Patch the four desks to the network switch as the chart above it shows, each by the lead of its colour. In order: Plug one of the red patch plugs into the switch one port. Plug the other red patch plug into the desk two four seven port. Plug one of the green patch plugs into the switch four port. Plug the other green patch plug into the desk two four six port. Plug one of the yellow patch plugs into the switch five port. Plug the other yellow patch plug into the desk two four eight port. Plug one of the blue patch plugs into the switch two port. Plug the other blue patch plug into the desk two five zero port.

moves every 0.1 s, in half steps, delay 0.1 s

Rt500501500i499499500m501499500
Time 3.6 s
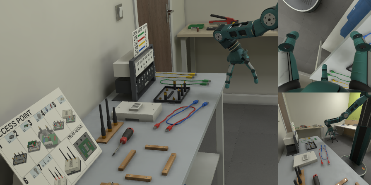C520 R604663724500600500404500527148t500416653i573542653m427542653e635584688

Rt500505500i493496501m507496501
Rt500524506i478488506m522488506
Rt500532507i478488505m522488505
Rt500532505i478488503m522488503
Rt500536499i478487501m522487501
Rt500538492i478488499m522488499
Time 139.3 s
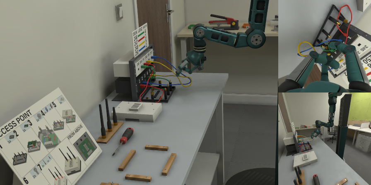C520 R539662754436575519428433520035t500530607i520512652m479512652e629617745

R479550493
R483538502
R487526502
R492514502
R497506501
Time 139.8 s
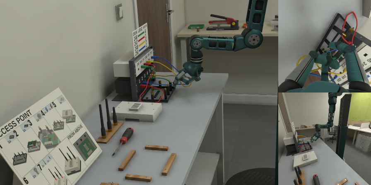C520 R535673752436575518428433520035t500530606i520512652m479512652e625617745

R500502500
hold
hold
R488508505
R475518507
R467522509
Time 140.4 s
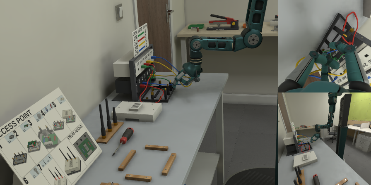C520 R534674753436575518428433520035t500530606i520512652m479512652e624617745

R464520512
R467514509
R475508507
R488504505
R495500502
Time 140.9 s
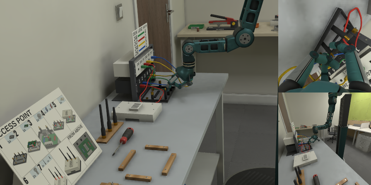C520 R525679755436575518428434520035t500530606i520512652m479512652e614615745

hold
hold
hold
Ri491495500m509495500
Ri482490491m517490493
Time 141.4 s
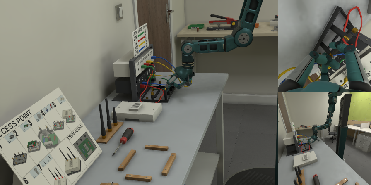C520 R524679755436575518428433520033t500530607i519511652m480512652e614615745

Ri482489490m518489490
Ri482490489m518490489
R500500500i483490488m518490488
hold
Ri483490488
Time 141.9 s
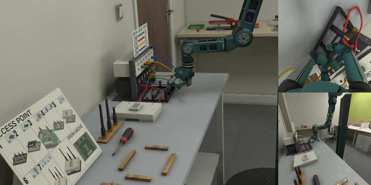C520 R524679755436575518428433520022t500530607i512507650m487507650e614615745

hold
Rt500500498
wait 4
R505500498
R510500499
R514498496
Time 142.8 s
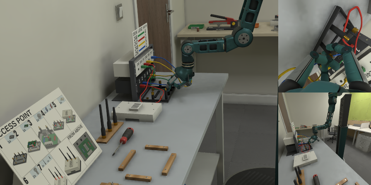C520 R525679755436575518428433520022t500530605i512507649m487507650e614615745

R514498496
R512500495
R512500495
R514498496
R514498496
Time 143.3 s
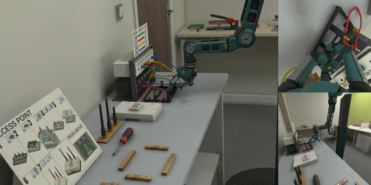C520 R527679754436575518428433520022t500530605i512507649m487507650e617616745

R514500496
R514500496
R514500496
R514498496
R511498497
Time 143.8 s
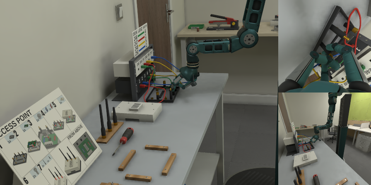C520 R531679753436575518428433520022t500530605i512507649m487507650e621616745

R511498497
R511500497
R509500496
R506498497
hold
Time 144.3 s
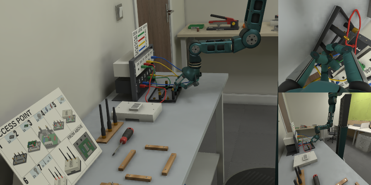C520 R533679753436575518428433520022t500530605i512507649m487507650e623617745

hold
hold
hold
hold
hold
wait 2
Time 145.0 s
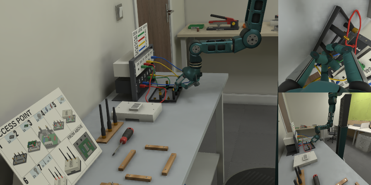C520 R534679752436575518428434520022t500530605i512507649m487507650e624617745

hold
Ri509505499m491505499
Rm491505498
Rt500500501i509505498
Ri510506500m491505500
Rt500500502i504502503m497502503
Ri500500504m500500504
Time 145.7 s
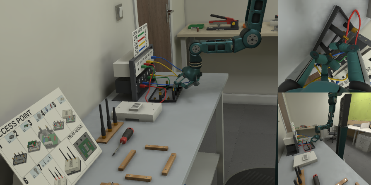C520 R534678752436575518428433520038t500530605i522513648m477513648e624617745

Ri497498503m503498503
Ri497498502m503498502
hold
hold
hold
hold
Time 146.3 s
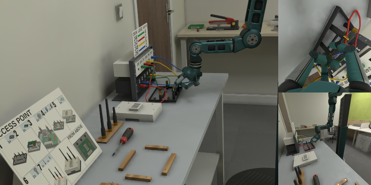C520 R534679752436575518428433520035t500530607i520512652m479512652e624617745

hold
hold
hold
R511494497
R525482493500498500500
R538460489501494503500
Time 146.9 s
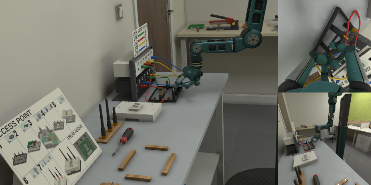C520 R536677752436575518428434520035t500530607i520512652m479512652e626617744

R540438486504490505500
R519418486509480509500
R492406489510472515500
R473404492509470517500
R464404496508470518500
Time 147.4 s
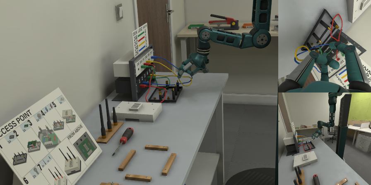C520 R540657748427568510432427504035t500530607i520512652m479512652e634618744

R461404496506468517500
R464408496506470517500
R468416496505474516500
R473428494503476515500
R479444497502482513500
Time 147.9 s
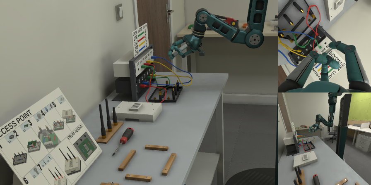C520 R530632747417555492446417483035t500530607i520512652m479512652e627617745

R482456499501486510500
R487468499501490507500
R490478497500494504500
R495488497501496503500
R497494501
